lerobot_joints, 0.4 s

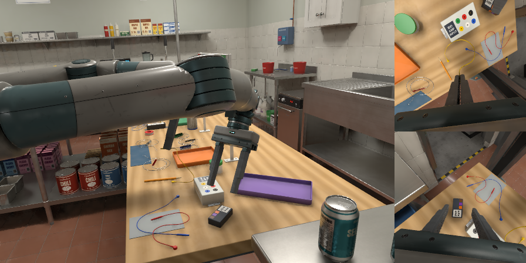R joints 98 38 -116 67 116 -102 21, 605 -377 95, -51 -3 -86, -7 100 1, 68. L joints 95 -17 -98 36 -69 106 -3, 626 -127 156, -33 13 -94, -79 -58 20, 4. Torso joints 711. Camera 66 -807 479, 69 66 -30, 68 -73 -6
{"right_j1.pos": 97.7, "right_j2.pos": 37.8, "right_j3.pos": -115.7, "right_j4.pos": 67.0, "right_j5.pos": 115.5, "right_j6.pos": -102.0, "right_j7.pos": 20.9, "right_grip.pos": 53, "left_j1.pos": 94.9, "left_j2.pos": -16.7, "left_j3.pos": -98.1, "left_j4.pos": 35.5, "left_j5.pos": -69.2, "left_j6.pos": 106.0, "left_j7.pos": -2.6, "left_grip.pos": 3, "t1.pos": 710.5}

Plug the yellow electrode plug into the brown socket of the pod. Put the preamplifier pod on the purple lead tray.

{"right_j1.pos": 94.8, "right_j2.pos": 37.1, "right_j3.pos": -115.9, "right_j4.pos": 67.2, "right_j5.pos": 111.9, "right_j6.pos": -99.0, "right_j7.pos": 17.5, "right_grip.pos": 53, "left_j1.pos": 94.9, "left_j2.pos": -16.6, "left_j3.pos": -98.0, "left_j4.pos": 35.7, "left_j5.pos": -69.1, "left_j6.pos": 106.0, "left_j7.pos": -2.5, "left_grip.pos": 0, "t1.pos": 710.6}
